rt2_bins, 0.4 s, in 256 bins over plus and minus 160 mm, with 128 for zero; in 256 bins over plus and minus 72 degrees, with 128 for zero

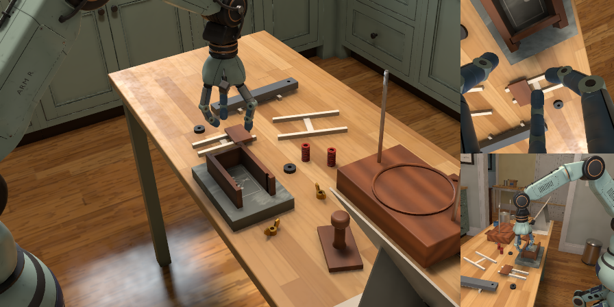R 451 270 120, -9 -5 -99, -72 70 4, 50, tips 0 -59 147, 17 10 146, -18 11 147. Base. Camera 221 -783 779, 18 80 -57, 96 -27 -8

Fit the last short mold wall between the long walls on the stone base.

0 144 176 115 143 136 197 162 128 127 128 128 128 128 128 128 128 128 128 128
